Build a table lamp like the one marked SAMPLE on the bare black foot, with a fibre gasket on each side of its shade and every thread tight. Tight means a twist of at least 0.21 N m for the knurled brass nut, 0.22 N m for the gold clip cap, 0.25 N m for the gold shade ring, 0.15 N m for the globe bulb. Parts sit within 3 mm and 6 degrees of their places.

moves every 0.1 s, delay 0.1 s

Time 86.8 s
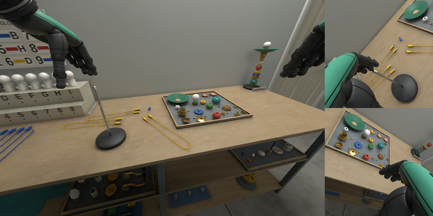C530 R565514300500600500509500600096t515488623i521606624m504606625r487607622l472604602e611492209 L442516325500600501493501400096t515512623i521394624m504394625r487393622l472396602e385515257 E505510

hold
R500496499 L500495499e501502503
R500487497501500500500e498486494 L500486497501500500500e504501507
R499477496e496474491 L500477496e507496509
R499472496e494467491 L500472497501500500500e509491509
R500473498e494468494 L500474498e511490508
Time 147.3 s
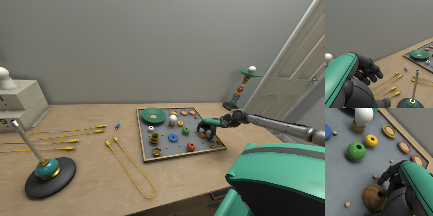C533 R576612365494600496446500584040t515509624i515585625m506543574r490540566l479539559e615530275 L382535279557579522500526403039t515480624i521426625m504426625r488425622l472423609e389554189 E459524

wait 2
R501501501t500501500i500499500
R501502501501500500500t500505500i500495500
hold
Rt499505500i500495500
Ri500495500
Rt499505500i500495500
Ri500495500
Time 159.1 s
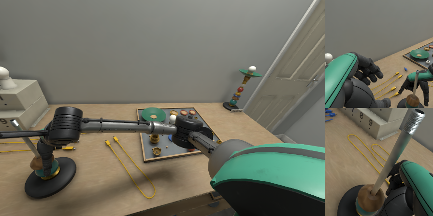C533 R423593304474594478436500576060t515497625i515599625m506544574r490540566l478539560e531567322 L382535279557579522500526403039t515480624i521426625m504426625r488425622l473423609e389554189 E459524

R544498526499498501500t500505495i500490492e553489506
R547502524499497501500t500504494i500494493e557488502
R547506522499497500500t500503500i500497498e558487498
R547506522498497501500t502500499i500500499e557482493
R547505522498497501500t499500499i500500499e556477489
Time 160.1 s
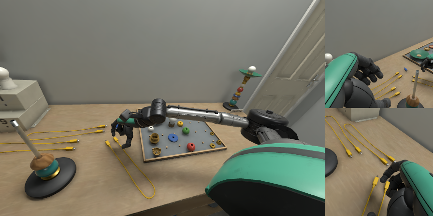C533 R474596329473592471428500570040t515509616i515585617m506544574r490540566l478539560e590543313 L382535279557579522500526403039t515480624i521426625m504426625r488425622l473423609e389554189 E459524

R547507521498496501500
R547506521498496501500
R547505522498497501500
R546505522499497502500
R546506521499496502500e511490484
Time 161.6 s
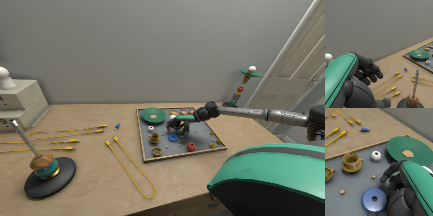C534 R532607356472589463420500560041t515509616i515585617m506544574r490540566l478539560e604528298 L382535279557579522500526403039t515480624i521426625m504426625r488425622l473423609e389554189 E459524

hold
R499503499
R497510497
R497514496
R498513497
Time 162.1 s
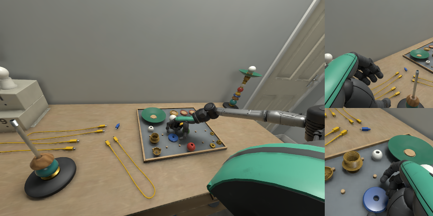C533 R531610355472588463420500560041t515509616i515585617m506544574r490540566l478539560e604529298 L382535279557579522500526403039t515480624i521426625m504426625r488425622l473423609e389554189 E459524

R499510499
hold
hold
hold
R500505500t500505493i500495492
R500509500t500506493
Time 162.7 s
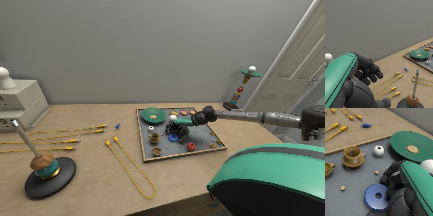C533 R531613355472588463420500560041t516509616i515584617m506544574r490540566l478539560e603530300 L382535279557579522500526403039t515480624i521426625m504426625r488425622l472423609e389554189 E459524

R500508500t500506493i501496493
Rt499503497i501496496
R500502500t498501502i500498501r500500499
Rt498504502i500496501m500500498r500500497l501500498
Rt499505502i501494501m500500497
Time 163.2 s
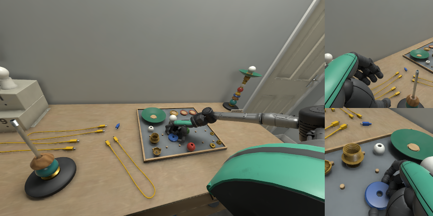C533 R531615355472589463420500560033t517514609i515580610m506544574r490540566l478539560e603531300 L382535279557579522500526403039t515480624i521426625m504426625r488425622l473423609e389554190 E459524

Rr500500497l501501497
Rt499506499i501494498m500500497r500500497l501501497
Rm500500497
Rm500500497r500500497l500500498
R500500500m500500497l500500498
R500490499m500500497r500501497l500500498
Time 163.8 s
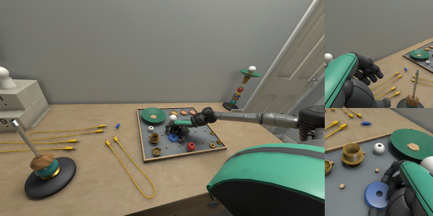C533 R531615355472589463420500560032t517514609i516579610m506544568r490540560l479540555e603531300 L382535279557579522500526403039t515480624i521426625m504426625r488425622l473423609e389554190 E459524

R499477499
R498461498m500500497r500501497l500501498
R496451497500500500500
R495447497
R494447496t501506499m500501499r500501499l500501499
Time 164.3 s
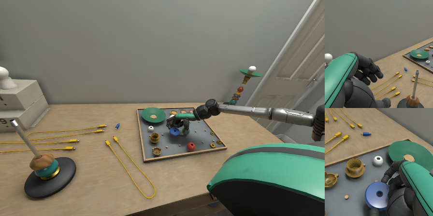C533 R529598354472589463420500560032t516514609i516579610m506544564r490541557l478541552e606524294 L382535279557579522500526403039t515480624i521426625m504426625r488425622l473423609e389554189 E459524

R494448496
R494448496
R491449495500501500500
R486451492
R478456488499501499500
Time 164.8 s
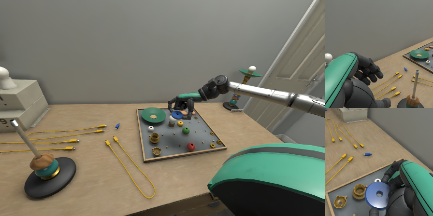C534 R526573352471589464421499561032t516514609i516579610m506545563r490542556l478542551e608520289 L382535279557579522500526403039t515480624i521426625m504426625r488425622l472423609e389554189 E459524

R470463484499502499500
R462474480500502500500
R457482478500502501500
R455490477500503500500
R454495477500503500500
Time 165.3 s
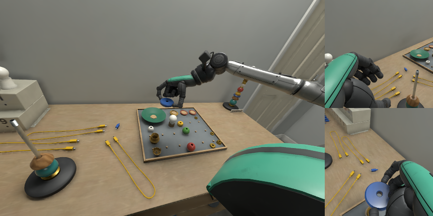C533 R506555342471589464423500564032t516514609i516579610m506545563r490542556l478542551e605519294 L382535279557579522500526403039t515480624i521426625m504426625r488425622l472423609e389554189 E459524

R454497477500503501500
R454497477500503501500
R454497477500503500500
R454497478500504500500e454567545
R454496479500504501500e446557538
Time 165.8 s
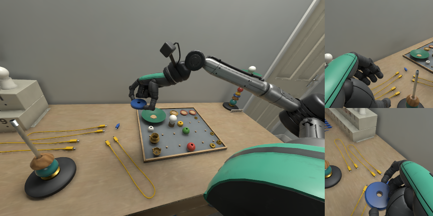C533 R481554330469589465426501567032t516514609i516579610m506545563r490542556l478542551e590541314 L382535279557579522500526403039t515480624i521426625m504426625r488425622l473423609e389554189 E459524

R453495477501503501500
R452497476501503500500
R452496476501503500500
R453497476500503500500t502506500i500495499r500501500
R454497476500503501500
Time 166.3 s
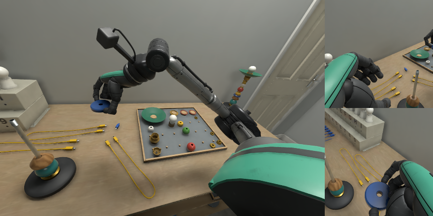C534 R455552318467589467430500571032t516514609i516579610m506545563r490542556l478542551e557554326 L382535279557579522500526403039t515480624i521426625m504426625r488425622l472423609e389554189 E459524

R454497476500503501500
R453497476500503500500
R453498476500503500500
R455498477501503501500
R463498481
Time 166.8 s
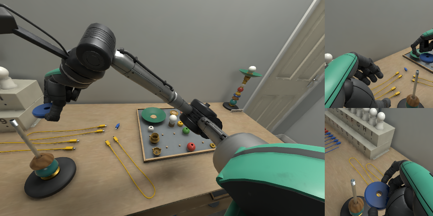C534 R430551305465589469434501575032t518515610i515579610m506545563r490543556l478542551e528553326 L382535279557579521500526403039t515480624i521426625m504426625r488425622l473423609e389554189 E459524

R472498485500502501500
R485499492
hold
hold
hold
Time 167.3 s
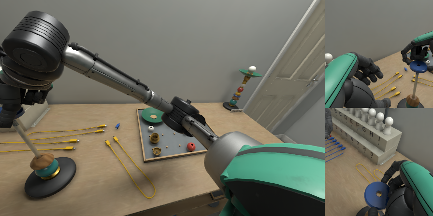C534 R420550300464588470436500577032t518515610i515579610m506545563r490543556l478542551e520552324 L382535279557579522500526403039t515480624i521426625m504426625r488425622l472423609e389554189 E459524

hold
hold
R500501500
R500503500
R500505500
R501505500
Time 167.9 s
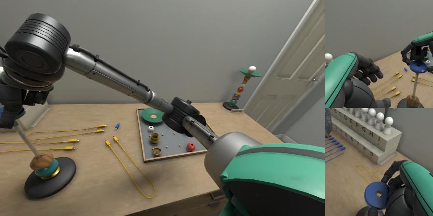C534 R420551300464588470436500577032t518515610i515579610m506545563r490543556l478542551e521553324 L382535279557579522500526403039t515480624i521426625m504426625r488425622l473423609e389554189 E459524

R501505501
R500505501t499506499
R500505500
R500505500
R500505501
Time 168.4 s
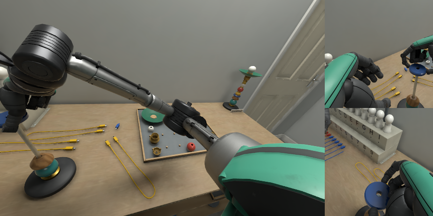C534 R420554300464588470436500576032t517515610i515579610m506545563r490543556l478542551e522554324 L382535279557579522500526403039t515480624i521426625m504426625r488425622l472423609e389554189 E459524

R500505501
R500506501
R500506500
hold
R500501500
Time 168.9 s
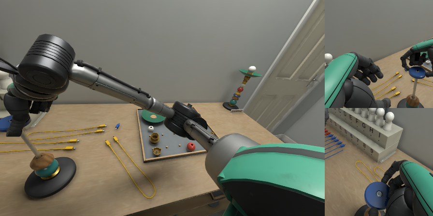C534 R420557300464588470436500577032t517515610i515579610m506545563r490543556l478542551e522556324 L382535279557579522500526403039t515480624i521426625m504426625r488425622l473423609e389554189 E459524

hold
hold
R500514501e506504500
R500530501e511511499
R500540501
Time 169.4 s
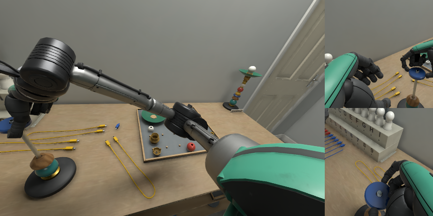C533 R420560300464588470436499576032t517514610i515579610m506545563r490543556l478542551e523557324 L382535279557579522500526403039t515480624i521426625m504426625r488425622l473423609e389554190 E459524

R499544501
R499545501
R500543501
R500534501
R499523501t501507498
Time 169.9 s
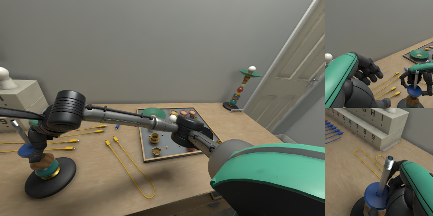C533 R420585300464589470435500576033t517514610i516578610m506545563r490543556l478542551e531569321 L382535279557579522500526403039t515480624i521426625m504426625r488425622l473423609e389554189 E459524

R499511501
R500504501e501498501
hold
hold
Ri500496500
